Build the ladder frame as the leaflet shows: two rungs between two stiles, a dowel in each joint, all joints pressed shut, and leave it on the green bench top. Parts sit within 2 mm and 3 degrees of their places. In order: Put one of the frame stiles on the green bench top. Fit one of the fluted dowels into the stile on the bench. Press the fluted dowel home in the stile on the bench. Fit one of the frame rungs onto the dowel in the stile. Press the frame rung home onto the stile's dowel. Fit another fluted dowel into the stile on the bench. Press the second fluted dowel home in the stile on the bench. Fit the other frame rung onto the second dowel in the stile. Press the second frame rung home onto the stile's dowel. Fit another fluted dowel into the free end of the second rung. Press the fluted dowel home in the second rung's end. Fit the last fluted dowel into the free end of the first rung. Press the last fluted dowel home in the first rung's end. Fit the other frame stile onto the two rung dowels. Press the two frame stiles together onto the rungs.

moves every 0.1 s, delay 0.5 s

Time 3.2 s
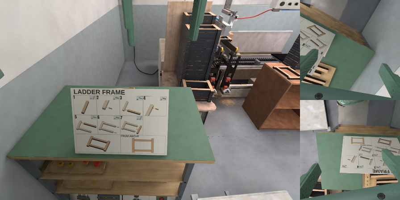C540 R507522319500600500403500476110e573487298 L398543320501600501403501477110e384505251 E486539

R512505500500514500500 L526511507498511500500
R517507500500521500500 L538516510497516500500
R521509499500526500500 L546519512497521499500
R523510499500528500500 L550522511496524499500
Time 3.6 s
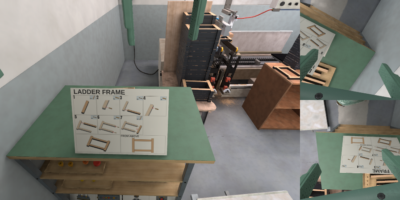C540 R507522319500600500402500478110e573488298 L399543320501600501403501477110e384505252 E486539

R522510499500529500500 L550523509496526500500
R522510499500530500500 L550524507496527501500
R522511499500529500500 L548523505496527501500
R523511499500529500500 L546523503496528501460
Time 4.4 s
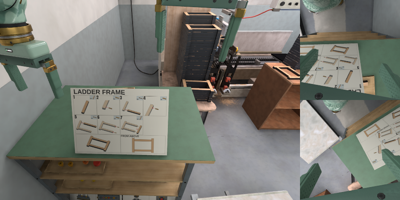C540 R523530319500600499411500546110e589494298 L433559328497599490407501537110e398511271 E486539

R523511499500529500460 L536521497498529503485
R522510499500529500471 L535520496498529503500
R522510499500529500500 L533520495499528503500
R522510499500529500500 L533519495499528504500
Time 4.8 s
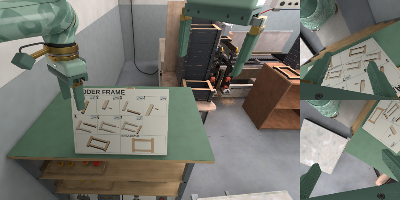C540 R532534319500600500439500579110e598499296 L451569328490599488430501571035e409517280 E486539

R522511499500529500500 L532519495499528504500
R522511499500528500500 L531519495500528504500e523521508
R522511499499529499500 L530519493500529504500e520523506
R522510499499529499500 L529518493501528504500e520523505
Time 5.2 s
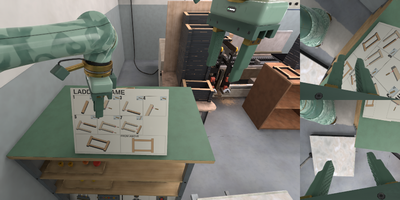C540 R540538319500600500472500596060e604503294 L464577327481598490460501592020e418522285 E486539

R522510499500529500500 L528518492501528504500
R522510499501529500500 L528518493502528504500
R522511499500529500500 L529517492502529503500
R522511499500529499500 L528517491502529503500
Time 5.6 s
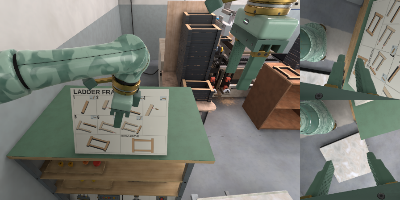C540 R551544319500600499519501598060e613510290 L478586325472596500506501600020e430533290 E486539

R522511499500529499500 L527517491503528503500
R522510499500529500500 L526517490503528503500
R522510499500528500500 L526517490504528502500e511531496
R522511499500528499500 L527517490504528502500e510534494
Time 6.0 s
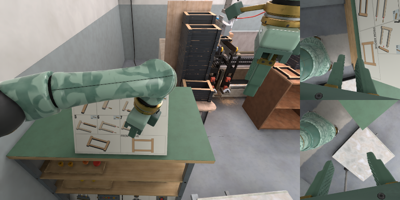C540 R560548319499600500558501581060e620517285 L490594322469594514546501589020e439541291 E486539

R522511499500529499500 L527516489504529502500e509534492
R522511499500529500500 L527516488504529501500
R522510499500529500500 L526516488504528501500
R522510499500529500500 L525516487505528501500
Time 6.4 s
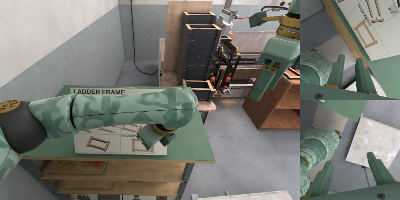C540 R570553319499600500586501550060e625523280 L502601318474592530578501563020e444552290 E486539

R522510500500529499500 L525516486505529500500
R522511499500529499500 L525516486505529499500
R521511499500529499500 L525516486504528499500
R522511499500528500500 L525515485504528499500
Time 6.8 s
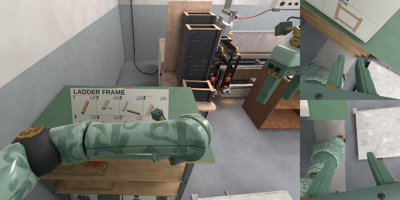C540 R578557319499600500599501515060e629528276 L512608314486590542595501531020e447563288 E486539

R522511499500529500500 L525516484504529498500
R522511499500529500500 L524516483504529497500
R522510499500529499500 L523516481504529497500
R522510500500529499500 L523515480504529497500
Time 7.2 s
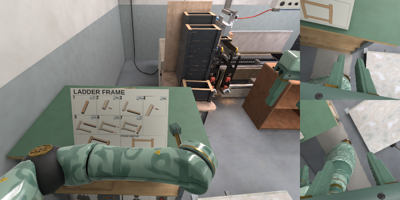C540 R588562318500600500595500468060e633536269 L524615308507586550599501485020e448575283 E486539

R522511499500529499500 L522515480503529496500
R522511499500529500500 L521516479502529496500
R521510499500528500500 L520515479502528496500e495503499
R520510500500526499500e503504489 L519514480502526496500
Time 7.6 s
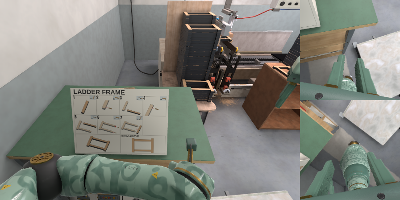C540 R598567318500600500573500431060e635541263 L534622301530583547584501446020e446578282 E486539

R516508500500521499500e502500491 L515512484501521497500
R511505499500515500500e502497493 L511508489500515497500
R506502499500508500500 L505504494500508498500
hold
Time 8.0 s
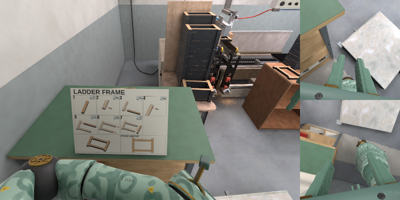C540 R607572318500600500538500408060e636545258 L544629292551579534555500417020e444579281 E486539

hold
L500500500499500500500
hold
hold
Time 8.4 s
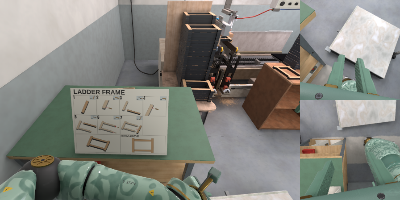C540 R612575318500600499516499401060e636544255 L549632288560577523535500406020e445579281 E486539

hold
hold
hold
hold
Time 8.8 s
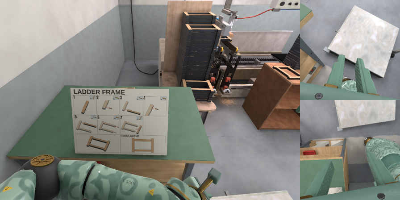C540 R612574318500600499515499401060e636544255 L549633287560577522534499406020e445579281 E486539

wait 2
B502500504
B505500510
R499499500 B508501517
B511501524
L499499500 B514502530
B517502536
B520502542
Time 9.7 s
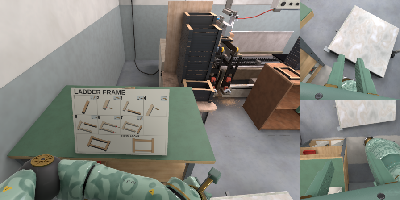C539 R612574318500600499516499401060e636544255 L548633288560577522534500406020e444579282 E486539

B523503548
B525503553
B527503557
B529504562
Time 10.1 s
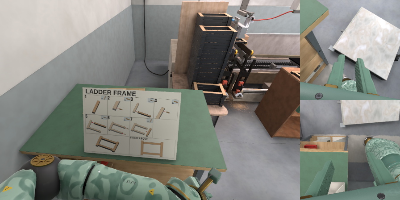C539 R612574318500600499516499401060e636544255 L549632288560577522534500406020e445579282 E486539

B531505565
B533505569
B534505571
B534505573
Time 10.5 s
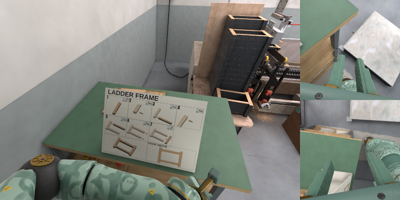C540 R612574318500600499516499401060e637544251 L549632287560577522534499406020e446579281 E486539

B535505574
B535505574
B536505575
B535505574
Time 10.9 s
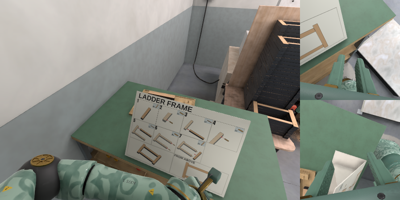C540 R612574318500600499516499401060e636544255 L549632287560577522534499406020e445579281 E486539

B534505573
B533505571
B533505569
B531504566
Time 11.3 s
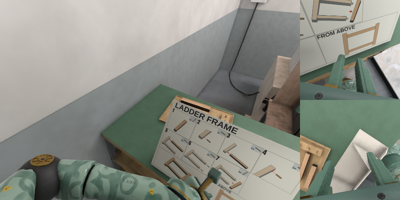C540 R612574318500600499516499401060e638544249 L548632287560577522534499406020e447579281 E486539

B529504561
B527504557
R500499498 B526503554
B523502549
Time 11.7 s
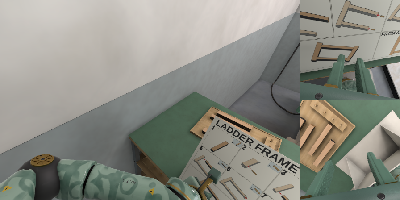C539 R612574318500600499516499401060e636544255 L548632287560577522534499406020e445579282 E486539

B521502543
B518502537
B514502531
B511502525
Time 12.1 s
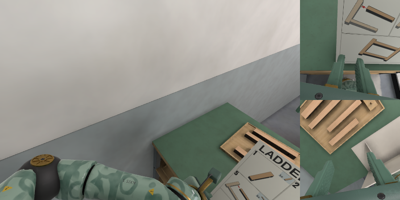C540 R612574318500600499516499401060e636544255 L549632287560577522534499406020e445579281 E486539

B509501518
B506500511
hold
hold
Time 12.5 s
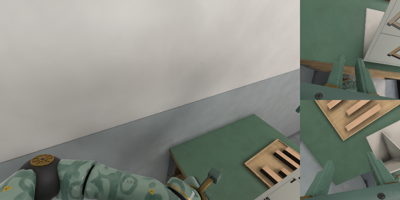C540 R612574318500600499516499401060e636544255 L549632287560577521534499406020e445579281 E486539

hold
hold
hold
E498501
